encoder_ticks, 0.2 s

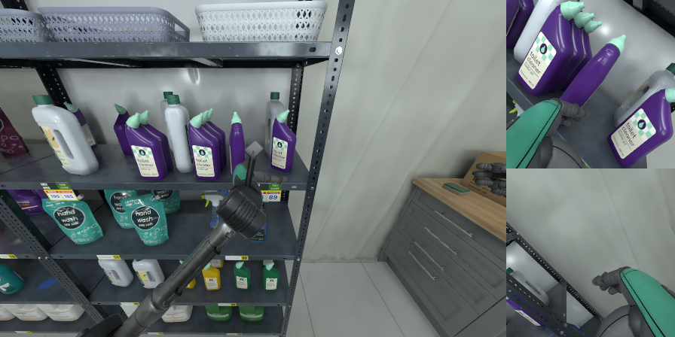R joints -4 30 66 133 87 -84 62, 330 -395 151, 56 79 -25, 82 -58 1, 96, tips 16 -18 120, 21 110 122, 4 111 123, -12 112 119, -28 109 99. L joints 32 10 -44 122 -22 -80 122, 514 -26 72, 72 -64 -27, -67 -75 0, 96, tips 15 17 120, 21 -109 123, 4 -112 123, -13 -112 119, -28 -109 99. Torso joints 430. Base. Camera 93 1 299, 89 1 -46, 1 -100 0
2005,2392,2794,3567,3038,1091,2753,96,16,-18,120,21,110,122,4,111,123,-12,112,119,-28,109,99,2416,2157,1547,3440,1798,1140,3431,96,15,17,120,21,-109,123,4,-112,123,-13,-112,119,-28,-109,99,430,0,0,2048

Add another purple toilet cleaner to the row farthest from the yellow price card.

2006,2394,2794,3566,3037,1091,2754,96,16,-18,120,21,113,120,4,111,123,-12,112,119,-28,110,99,2512,2141,1487,3335,1806,1131,3511,96,15,18,119,21,-111,121,4,-112,122,-13,-111,119,-28,-109,99,430,0,0,2048
